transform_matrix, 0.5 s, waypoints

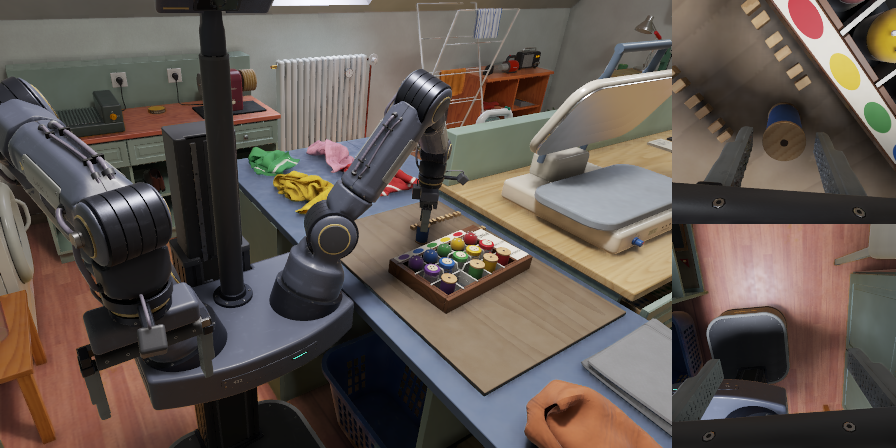R 370 -247 1136, 0 0 -100, 0 -100 0, 110. L -37 593 927, 0 0 -100, 75 -66 0, 54. Base. Camera 813 -304 1598, -71 49 -50, 55 84 4
right matrix: 1.000 -0.002 0.000 0.370 -0.002 -1.000 0.000 -0.247 0.000 0.000 -1.000 1.136; gripper: 0.110
left matrix: 0.661 0.751 -0.002 -0.037 0.751 -0.661 -0.001 0.593 -0.002 -0.001 -1.000 0.927; gripper: 0.054
base: 0.000 0.000 0.000

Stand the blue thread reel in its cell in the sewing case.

left matrix: 0.661 0.750 -0.002 -0.036 0.750 -0.661 -0.001 0.592 -0.002 -0.001 -1.000 0.911
